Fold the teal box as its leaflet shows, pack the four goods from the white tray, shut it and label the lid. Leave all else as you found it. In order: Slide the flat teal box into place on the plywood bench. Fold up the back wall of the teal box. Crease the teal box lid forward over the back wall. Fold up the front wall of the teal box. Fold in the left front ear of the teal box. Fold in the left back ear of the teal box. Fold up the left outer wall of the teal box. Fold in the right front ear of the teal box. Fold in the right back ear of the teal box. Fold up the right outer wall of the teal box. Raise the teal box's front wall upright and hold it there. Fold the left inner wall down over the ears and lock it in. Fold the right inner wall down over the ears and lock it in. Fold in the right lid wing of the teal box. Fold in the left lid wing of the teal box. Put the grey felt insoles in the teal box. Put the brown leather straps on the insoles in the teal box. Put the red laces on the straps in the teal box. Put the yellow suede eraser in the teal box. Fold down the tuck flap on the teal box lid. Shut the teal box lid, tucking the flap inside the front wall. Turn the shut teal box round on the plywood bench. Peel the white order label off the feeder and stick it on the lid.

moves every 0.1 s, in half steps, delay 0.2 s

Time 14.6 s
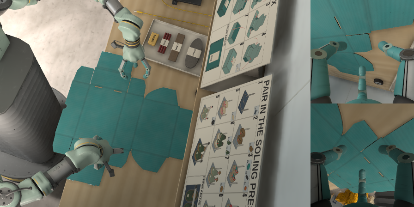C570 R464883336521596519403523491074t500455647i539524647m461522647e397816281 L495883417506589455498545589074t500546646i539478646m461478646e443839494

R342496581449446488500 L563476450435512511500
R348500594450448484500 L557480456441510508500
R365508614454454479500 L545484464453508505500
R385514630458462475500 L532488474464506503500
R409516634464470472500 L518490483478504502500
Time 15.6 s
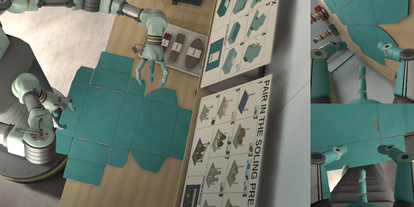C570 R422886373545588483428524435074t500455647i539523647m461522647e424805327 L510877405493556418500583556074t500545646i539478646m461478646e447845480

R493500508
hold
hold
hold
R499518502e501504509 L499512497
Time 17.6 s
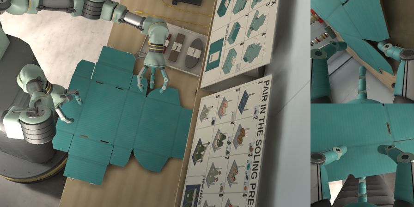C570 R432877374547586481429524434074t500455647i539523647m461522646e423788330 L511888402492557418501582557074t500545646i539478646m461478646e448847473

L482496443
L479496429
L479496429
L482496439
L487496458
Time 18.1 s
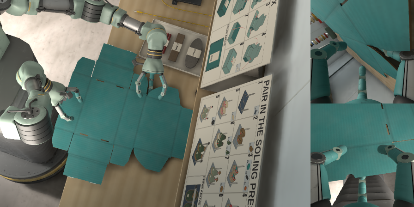C570 R432873374547586481429524434074t500455647i539523647m461522646e422785329 L509888393492557418501582557074t500545646i539478646m461478646e448849469

hold
hold
hold
Rm501500501 Lt500499500
hold
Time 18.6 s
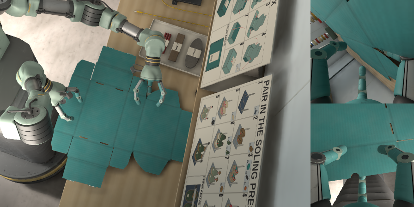C570 R432873374547586481429524434074t500455647i539523647m461522646e422785330 L508888388492557418501582557074t500545646i539478646m461478646e448850467

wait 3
L494496498
hold
hold
Rm500499499 Lt500499500
Lt500499500
Lt500499501
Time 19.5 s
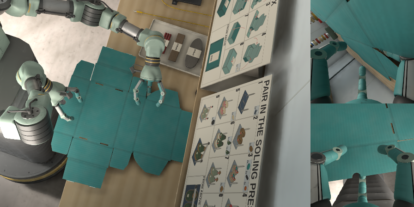C570 R432873374547586481429524434073t500455647i539523647m462522647e422785330 L507888388492557418501582557073t500545646i539478646m461478646e448850467

hold
R496508500
R494528500
R491554501
R489576500
R488588502
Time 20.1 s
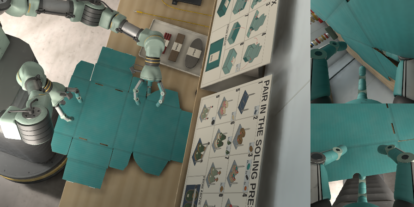C570 R432877374547586481429524434074t500455647i539523647m461523646e423787330 L507888388492557418501582557073t500544647i539478646m461478646e448850467

R488590502 Lt500500499
R488584502
R491576501
R480560503
R458540509
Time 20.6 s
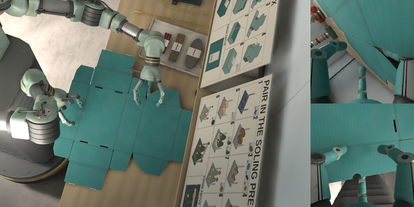C570 R431893375547586481429524434074t500455647i539523647m461522646e425801334 L507888388492557418501582557073t500545647i539478646m461478646e448850467

R446506511
R449464509 Lt500501500
R467436506
R484428502
R494442500 Lt500499500
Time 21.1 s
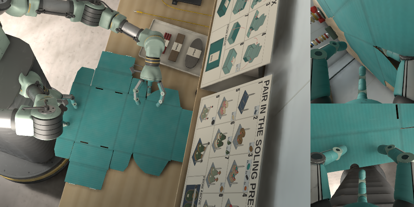C570 R423894376547586481429524434074t500455647i539523647m461522646e426804339 L507888388492556418501582557074t500546646i539478646m461478646e448850467

R496462499 Lt500499500
hold
hold
Lt500499500
hold
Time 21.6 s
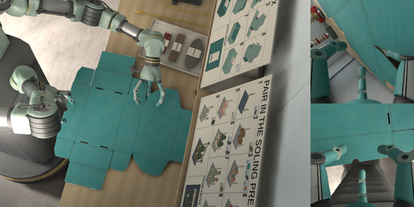C570 R423887376547586481429524434074t500455647i539523647m461522646e425798338 L507888388492557418501582557074t500545646i539478646m461478646e448850467

hold
R507496499511504500500t500509500i493495500m507496501 Lt500499500
R516494498521508502500t500512500i489494500m510494501
R529492497537516504500t500512500i489494499m510494500e480514395
R538490496550520505500t500513500i489494500m511494500e467530357
R550488494562526506500t500513500i489493500m511494500e449550333
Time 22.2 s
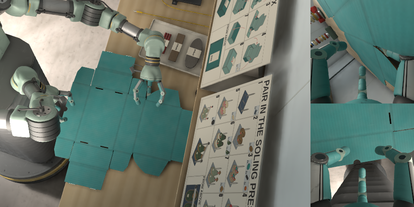C570 R425886377545588486426528439054t500465647i530518647m469518647e424799331 L507888388492556418501582557073t500545647i539478646m461478646e448850467

R556488495571528505500t500512500i490494500m511494500e431572319
R561486492578530505500t500505499i494496498m506497498e413586320
R564486491580532504500t500514494i482490491m518490491e402596337
R564484491580532504500t500504498i496497498m505497498
R566486492580534504500t500511496i487492494m514492494
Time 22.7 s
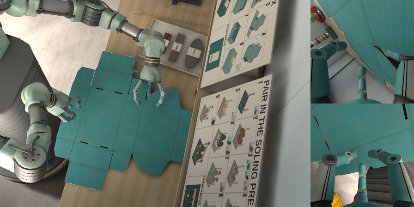C570 R435885377541589518416545470023t500481645i517510645m483510645e413810300 L507888388492557418501582557073t500545647i539478646m461478646e448850467

R566486492582532505500t500494503i506504504m494503504
R563490493579532506500t500502500i497498500m503498500
R559504494576530505500t500493504i508505505m492505505e412604451
R552522495567528505500t500496502
R536542495547520502500
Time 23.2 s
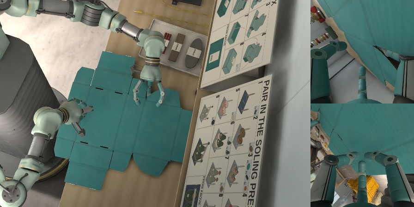C570 R448883377545573552412545513011t500485645i511506644m489506644e395830282 L507888388492557418501582557073t500545647i539478646m461478646e448850467

R519556497528512500500
R505558498
R500552500
R497544501
R497538501
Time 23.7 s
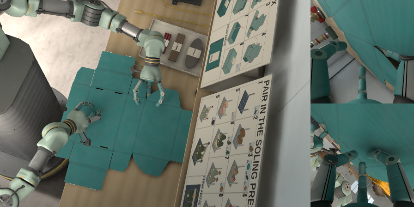C570 R453892377549561562413539529022t500480647i516509647m484510647e387844282 L507888388492557418501582557073t500545647i539478646m461478646e448850467

R497528501
Ri507503502
Ri511506504 Lt500498500
Ri514507505
R499512504i517509507 Lt500497500
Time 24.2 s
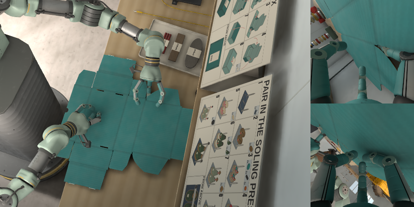C570 R453895377549562562413540529015t500480647i507504642m484510647e386846283 L507888388492557418501582557074t500546647i539478646m461478646e448850467

Ri519510507
Ri521511508 L498494499501500498500
Ri523512508 L497488490499500487500t500497500
Ri525513508 L494480483495502474500
Ri526514507 L484466487488514461500t500496500
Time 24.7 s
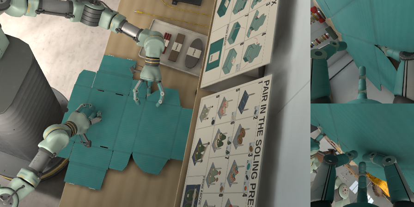C570 R453895377549561562413540529016t500480647i508505643m484510647e386846283 L507888387492557418502582557074t500546647i539478646m461478646e448850467

Ri527515507 L471458497481528451500
Ri528517507 L460450508475540445500
Ri528518506 L454452514472548441500
Ri529519506 L451454519470552440500t500495499
Ri531520506 L450460523470554440500t500494499
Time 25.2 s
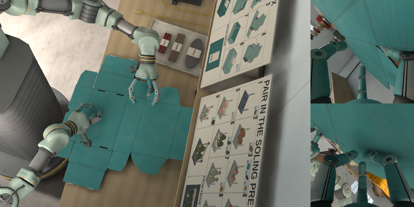C570 R453894377549561562413540529017t500480647i511504644m484510647e386846283 L503881387494549413535582544074t500546647i539478646m461478646e445853473

Ri532520506 L446466526470554440500
Ri534521506 L446472528473552439500
Ri535521506 L443478529473550438500t500493499
Ri537521506 L442484531474548436500
Ri537521506 L442490531472548435500
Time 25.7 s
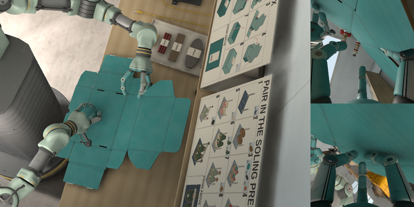C570 R453893377549562562413540529018t500480647i511507644m484510647e387845283 L493875392481538410575565512074t500547647i539478646m461478646e442854479

Ri538522506 L440494530473546433500
Ri538522505 L441500528474544431500t500492499
L441504528474542431500e475514529
Ri538522504 L441510528475540429500
Ri536520503 L441516528475538429500
